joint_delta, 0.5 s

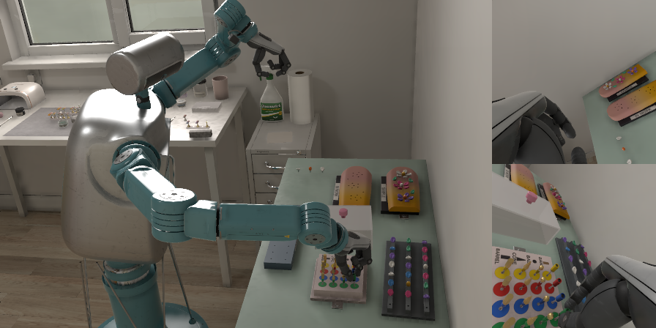R joints -48 107 56 70 127 -51 -45, 598 -510 62, 5 3 -100, 88 47 6, 0, tips 15 36 125, 16 57 126, 7 44 71. L joints 129 21 -60 96 78 -115 69, 515 83 336, 0 0 -100, -100 0 0, 7, tips 18 -31 106, 18 -63 108, 7 -43 74. Torso joints 150. Base. Camera 338 -1524 879, 4 89 -45, 99 -9 -9

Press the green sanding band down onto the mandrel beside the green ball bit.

R500501500498501499500505t500498500i499504500m500500502 Lt500500500i501500500m500500500 B500500500
